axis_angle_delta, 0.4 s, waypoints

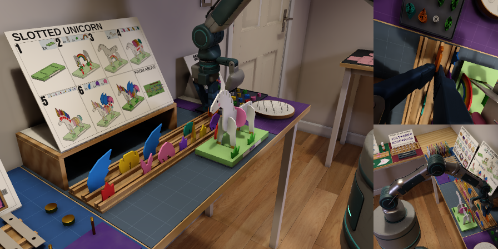R 622 -282 75, -2 -13 -99, -98 20 -1, 3. Base. Camera 245 666 471, 40 -82 -41, -90 -45 0

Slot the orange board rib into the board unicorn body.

position: -2.8 2.1 6.6; rotation: 0.01 0.03 -1.00 27.3; gripper: 0.0
base: 0.0 0.0 0.0
